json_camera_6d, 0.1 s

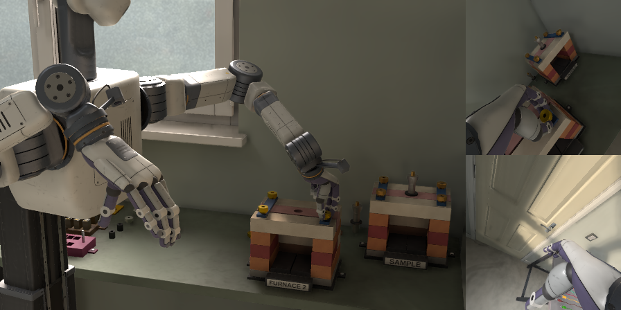R -138 105 1017, 0 95 30, 91 13 -39, 96, tips 15 -12 123, 21 106 124, 4 106 125, -13 107 122, -28 104 102. L 243 151 1826, -1 95 30, -58 24 -78, 20, tips 16 -28 124, 24 -64 126, 6 -63 125, -10 -40 60, -21 -40 54. Base. Camera 896, 0 -95 -30
{"right": {"position": [-0.138, 0.105, 1.017], "rotation": [0.410, -0.272, 0.870, 0.912, 0.127, -0.390], "gripper": 0.096, "thumb": [0.015, -0.012, 0.123], "index": [0.021, 0.106, 0.124], "middle": [0.004, 0.106, 0.125], "ring": [-0.013, 0.107, 0.122], "little": [-0.028, 0.104, 0.102]}, "left": {"position": [0.243, 0.151, 1.826], "rotation": [0.813, 0.181, -0.553, -0.582, 0.243, -0.776], "gripper": 0.020, "thumb": [0.016, -0.028, 0.124], "index": [0.024, -0.064, 0.126], "middle": [0.006, -0.063, 0.125], "ring": [-0.010, -0.040, 0.060], "little": [-0.021, -0.040, 0.054]}, "base": [0.000, 0.000, 0.000]}

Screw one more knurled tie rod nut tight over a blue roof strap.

{"right": {"position": [-0.139, 0.105, 1.016], "rotation": [0.410, -0.271, 0.871, 0.912, 0.128, -0.390], "gripper": 0.096, "thumb": [0.015, -0.012, 0.123], "index": [0.021, 0.106, 0.124], "middle": [0.004, 0.106, 0.125], "ring": [-0.013, 0.107, 0.122], "little": [-0.028, 0.104, 0.102]}, "left": {"position": [0.243, 0.152, 1.825], "rotation": [0.453, 0.272, -0.849, -0.892, 0.134, -0.432], "gripper": 0.005, "thumb": [0.016, -0.041, 0.121], "index": [0.023, -0.057, 0.123], "middle": [0.006, -0.057, 0.123], "ring": [-0.010, -0.041, 0.057], "little": [-0.021, -0.041, 0.052]}, "base": [0.000, 0.000, 0.000]}
